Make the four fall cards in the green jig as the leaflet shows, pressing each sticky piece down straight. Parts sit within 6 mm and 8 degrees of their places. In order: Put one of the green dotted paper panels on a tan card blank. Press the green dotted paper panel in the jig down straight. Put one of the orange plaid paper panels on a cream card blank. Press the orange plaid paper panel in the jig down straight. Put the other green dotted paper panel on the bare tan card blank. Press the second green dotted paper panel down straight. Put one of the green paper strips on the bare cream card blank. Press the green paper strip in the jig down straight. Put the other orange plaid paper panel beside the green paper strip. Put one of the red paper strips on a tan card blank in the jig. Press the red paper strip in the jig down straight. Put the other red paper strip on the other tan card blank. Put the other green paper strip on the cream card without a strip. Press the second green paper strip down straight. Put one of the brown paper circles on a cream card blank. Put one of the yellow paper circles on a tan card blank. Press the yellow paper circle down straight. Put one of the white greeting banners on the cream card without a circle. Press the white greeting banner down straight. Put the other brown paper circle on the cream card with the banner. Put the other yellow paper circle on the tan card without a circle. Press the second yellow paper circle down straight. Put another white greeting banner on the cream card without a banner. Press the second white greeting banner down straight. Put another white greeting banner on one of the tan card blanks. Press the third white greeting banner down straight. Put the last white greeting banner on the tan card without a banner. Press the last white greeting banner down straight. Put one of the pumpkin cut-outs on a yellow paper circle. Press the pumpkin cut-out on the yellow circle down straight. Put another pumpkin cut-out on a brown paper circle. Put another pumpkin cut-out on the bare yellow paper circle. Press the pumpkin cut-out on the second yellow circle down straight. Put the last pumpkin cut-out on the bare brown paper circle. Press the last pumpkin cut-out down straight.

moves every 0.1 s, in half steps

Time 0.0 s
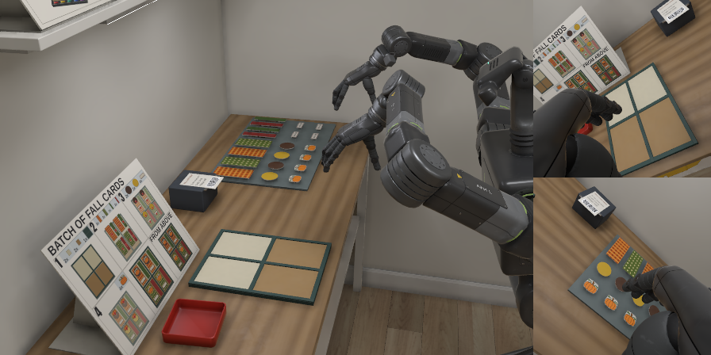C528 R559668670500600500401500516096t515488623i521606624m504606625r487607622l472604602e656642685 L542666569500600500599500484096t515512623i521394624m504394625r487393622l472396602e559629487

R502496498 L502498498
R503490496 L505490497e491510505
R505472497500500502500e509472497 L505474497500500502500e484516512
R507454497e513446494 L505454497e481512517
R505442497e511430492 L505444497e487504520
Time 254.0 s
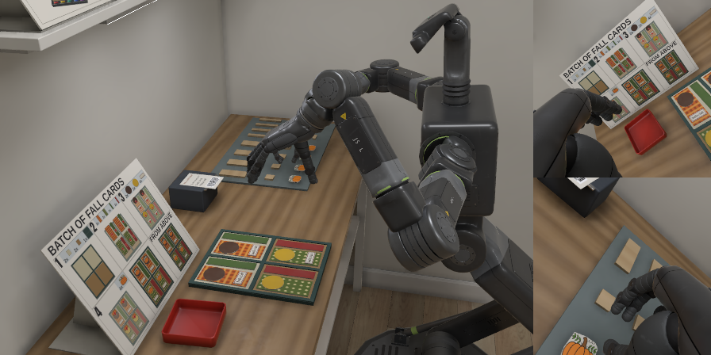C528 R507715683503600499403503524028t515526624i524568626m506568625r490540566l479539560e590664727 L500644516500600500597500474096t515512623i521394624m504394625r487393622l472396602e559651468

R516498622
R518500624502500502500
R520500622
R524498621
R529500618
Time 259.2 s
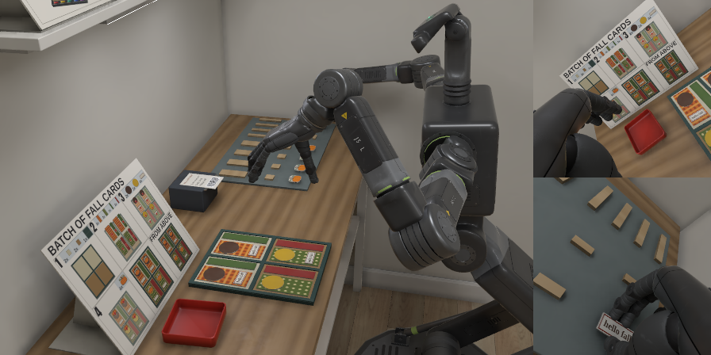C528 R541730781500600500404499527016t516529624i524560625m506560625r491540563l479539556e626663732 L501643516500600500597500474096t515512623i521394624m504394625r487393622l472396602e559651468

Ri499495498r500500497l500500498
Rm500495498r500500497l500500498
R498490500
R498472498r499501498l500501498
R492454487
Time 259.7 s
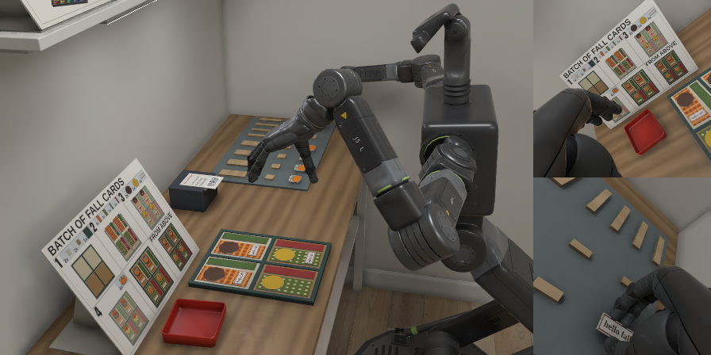C528 R541727781499600500404499527015t515529624i523559625m506559625r490540558l479540553e626663732 L501644516500600500597500474096t515512623i521394624m504394625r487393622l472396602e559651468

R485452467
R471458439r500501499l500501499
R460464417500498500500
R450468401
R447470393500496500500r500501499l500501499
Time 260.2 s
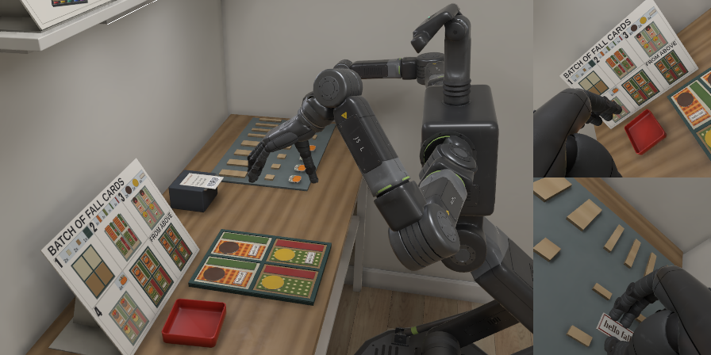C528 R533718763499600501403499526015t515529624i523559625m506559625r490542557l478541552e629661732 L501643516500600500597500474096t515512623i521394624m504394625r487393622l472396602e559651468

R446470391
R448470389498496500500
R452472390e469496503
R454474388e465492503
R458478387500496500500e465496501
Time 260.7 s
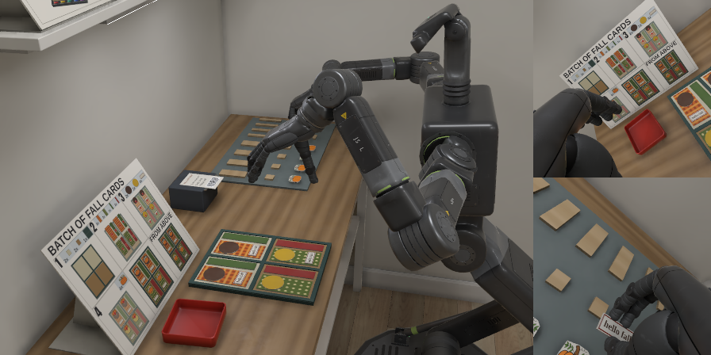C528 R521711736499600500403499524015t515529624i523559625m506559625r490542556l478542551e624660733 L501644516500600500597500474096t515512623i521394624m504394625r487393622l472396602e559651468

R463482383e462504500
R469484382e454504499
R474488381498498500500e448500498
R477488381500496500500
R482492378500496500500
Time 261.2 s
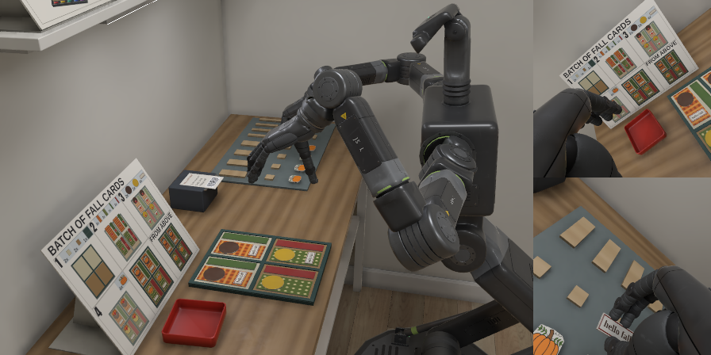C528 R514708709499600500402499521015t515529624i523559625m506559625r490542556l478542551e612660732 L501644516500600500597500474096t515512623i521394624m504394625r487393622l472396602e559651468

R486494377500496500500
R492498377
R494498378498496500500
R494498378e417502475
R494498378500496500500e410500468
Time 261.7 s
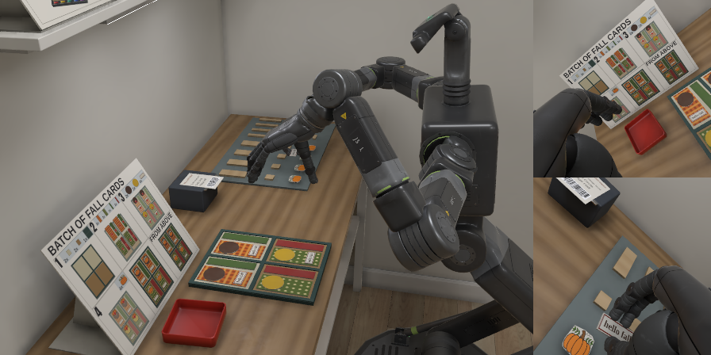C528 R511707675499600500402499518015t515529624i523559625m506559625r490542556l478542551e595662728 L501644516500600500597500474096t515512623i521394624m504394625r487393622l472396602e559651468

R496500378500496500500e405500459
R500502379e406504453
R504502379500498500500e403506443
R506502378500496500500e404506437
R512506378e408508429
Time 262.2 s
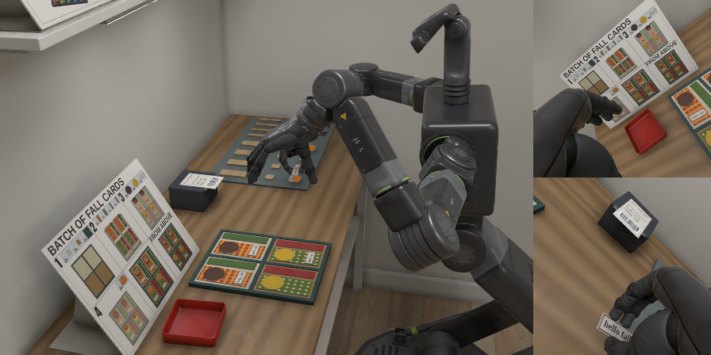C528 R512708645499600500401499515015t515529624i523559625m506559625r490542556l478542551e571663716 L500644516500600500597500474096t515512623i521394624m504394625r487393622l472396602e560651468

R516508381500496500500e413508420
R520510382e416510412
R524512382e421512405
R528512385500498500500e429514396
R534514382500496500500e438516391
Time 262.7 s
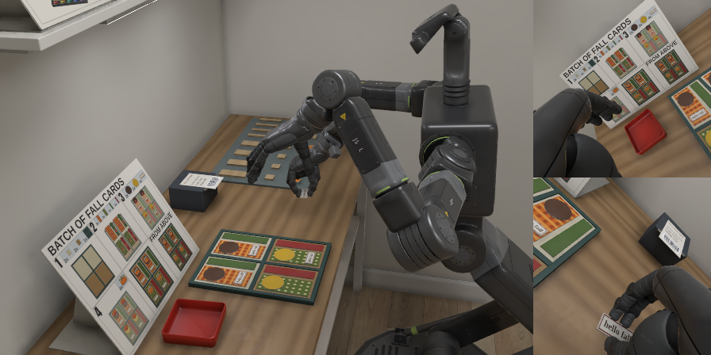C528 R516711618499600501401499514015t515529624i523559625m506559625r490542556l478542551e551665694 L500644516500600500597500474096t515512623i521394624m504394625r487393622l472396602e559651468

R538516384498496500500e448518391
R539518387498496500500e457520386
R541518387e461514381
R543518389500498500500e470502378
R542518395500498500500e479502382
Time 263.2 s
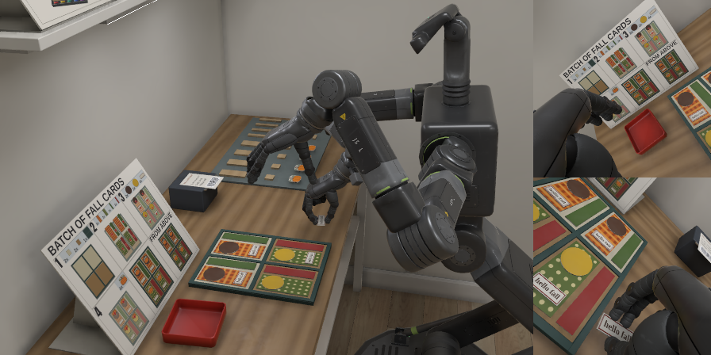C528 R527716587499600500401499511015t515529624i523559625m506559625r490542556l478542551e540669665 L500644516500600500597500474096t515512623i521394624m504394625r487393622l472396602e559651468

R538514411
R531512432500498500500
R518506458
hold
hold
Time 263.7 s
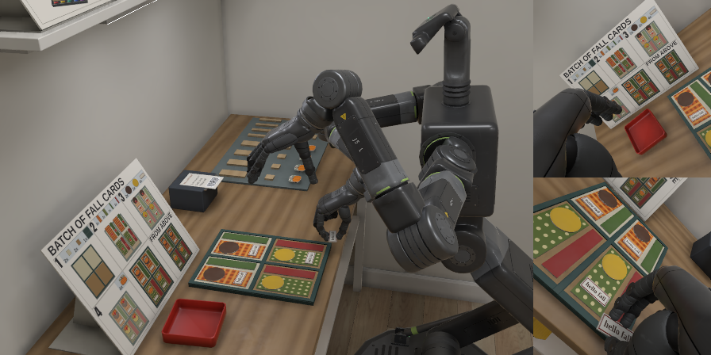C528 R532719574499600501401499510015t515529624i523559625m506559625r490542556l478542551e539670649 L501644516500600500597500474096t515512623i521394624m504394625r487393622l472396602e559650468

hold
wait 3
R502498502
hold
hold
R502498502 B500502499
